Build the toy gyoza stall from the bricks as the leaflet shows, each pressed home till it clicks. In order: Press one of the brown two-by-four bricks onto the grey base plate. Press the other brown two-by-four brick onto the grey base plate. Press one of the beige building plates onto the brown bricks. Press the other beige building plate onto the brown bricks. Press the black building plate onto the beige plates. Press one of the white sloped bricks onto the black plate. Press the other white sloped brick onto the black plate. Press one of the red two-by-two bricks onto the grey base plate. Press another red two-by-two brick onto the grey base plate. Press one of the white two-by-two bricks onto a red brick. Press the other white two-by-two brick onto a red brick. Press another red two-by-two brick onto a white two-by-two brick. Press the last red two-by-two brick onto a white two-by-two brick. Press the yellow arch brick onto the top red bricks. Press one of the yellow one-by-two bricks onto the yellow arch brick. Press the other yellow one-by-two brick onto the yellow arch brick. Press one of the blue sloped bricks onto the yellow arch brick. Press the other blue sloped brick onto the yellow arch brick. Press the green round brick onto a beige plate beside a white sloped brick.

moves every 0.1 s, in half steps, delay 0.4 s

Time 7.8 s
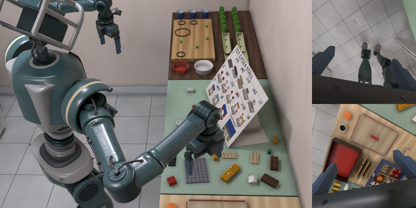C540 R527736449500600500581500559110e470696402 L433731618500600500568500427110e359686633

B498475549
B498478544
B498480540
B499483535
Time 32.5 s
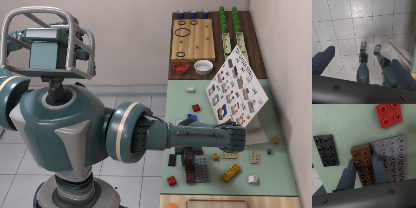C540 R513814512499600500600501502031e546718457 L408731573500600500592500461110e334686558

R501464501
R510430502503502500500
R544418503506506500500
R582426502506510500500
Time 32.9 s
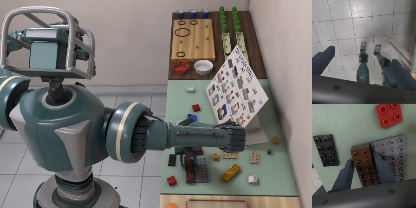C540 R513814512499600500600501502042e546718457 L408731573500600500592500461110e334686558

R610460503506512500500
R627496506508514500500
R633514506510514499500
R634520505510514499500
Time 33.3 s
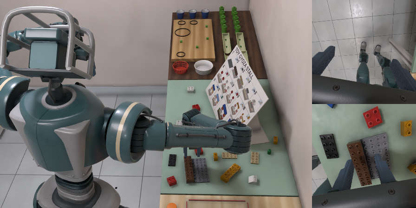C540 R520799512499600503600501499042e549712451 L407731573500600500592500461110e334686558

R634522505511514497500
R630522506510514496500e500506517
R619518506507512496500
R606516507506508497500
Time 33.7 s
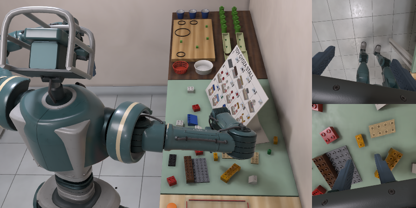C540 R548798514500600509599501489042e550708442 L408731573500600500592500461110e334686558

R581514504504506499500
R555510503
R528506501
hold
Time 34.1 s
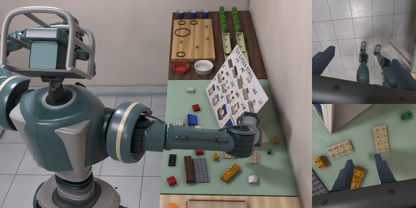C540 R576802515503599515598500479042e550710445 L408731573500600500592500461110e334686558

hold
hold
hold
hold
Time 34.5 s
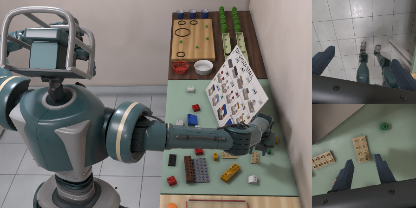C540 R587804515504599517597500477042e549714450 L408731573500600500592500461110e334686558

R500516508500500500506
R498530516
R498536518
R500534517500498500500
R498534510
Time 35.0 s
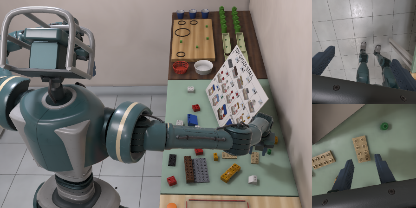C540 R587804515504599517597500477042e549713450 L408731573500600500592500461110e334686558

R500530503
R500522500
R500514500
hold
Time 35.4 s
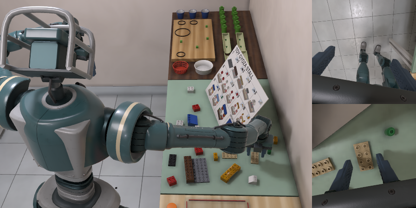C540 R586811518504599517598500478048e546719457 L408731573500600500592500461110e334686558

hold
hold
hold
hold
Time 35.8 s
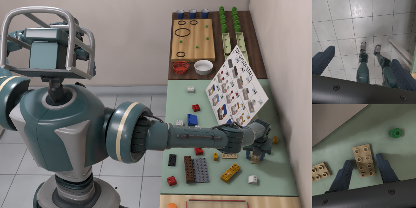C540 R586817519504599517598500478048e545722460 L408731573500600500592500461110e334686558

hold
hold
R499502499500500500460
R499502499500500500460
R499502499500500500460
R501502499500500500461
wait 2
R502484496
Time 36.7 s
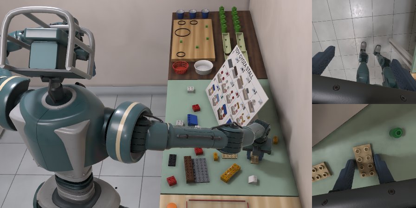C540 R586817519504598517598500478035e545722459 L407731573500600500592500461110e334686558

R500452489
R489420477500498500500
R476404463500494500500
R447416456500490500500
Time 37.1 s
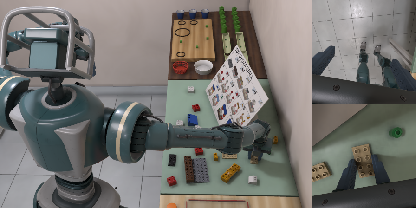C540 R586816519504599517598500478031e545722459 L407731573500600500592500461110e334686558

R412446460500490500500
R387478474499488501500
R374498492499488501500
R370510505499488501500
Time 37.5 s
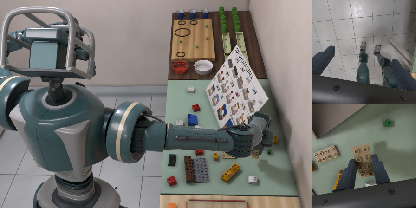C540 R582799512504598517598499481031e549711446 L408731573500600500592500461110e334686558

R371514509500488500500
R371516512500488500500
R371518512500488500500e502516534
R381522511499490501500e502518545
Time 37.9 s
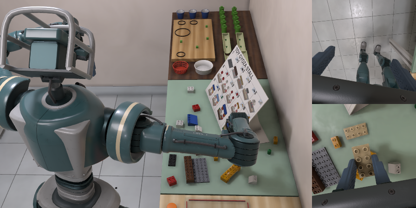C540 R557795508503598517599499489031e549705432 L408731573500600500592500461110e334686558

R396524510500492503500
R422530508
R452536504500498500500
R477530502
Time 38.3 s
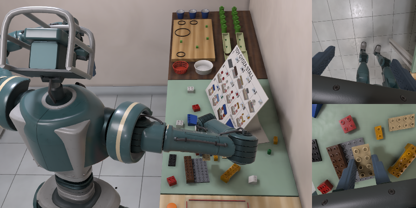C540 R529798510501598517600499499031e549707437 L408731573500600500592500461110e334686558

R493514501
hold
hold
hold
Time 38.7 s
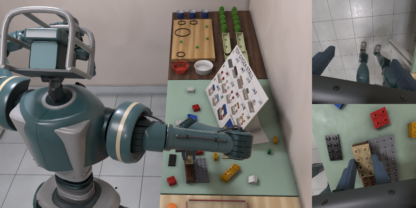C540 R514805512500599517600500502031e549713446 L408731573500600500592500461110e334686558

hold
hold
R501498501
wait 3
R499508501501498501500
R499516501
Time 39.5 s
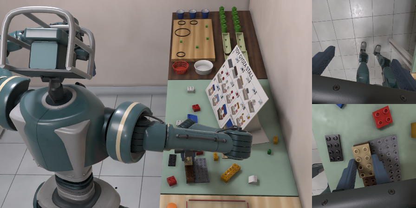C540 R513806512500599517600500502031e549714447 L408731573500600500592500461110e334686558

R500514500
R500510500
R500508500
R500506500
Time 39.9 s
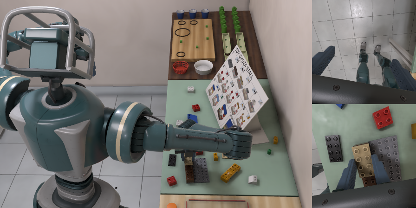C540 R513807512499598518600501503031e548715447 L408731573500600500592500461110e334686558

R500504500
hold
hold
R500508500
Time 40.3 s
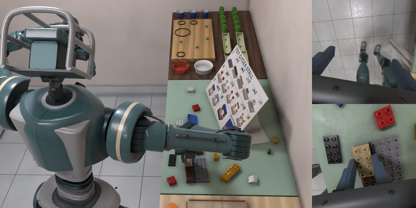C540 R513809512499598518600501503031e548716447 L408731573500600500592500461110e334686558

R500514500
R499522501
R499528501
R499526501
hold
R500516500
R500506500
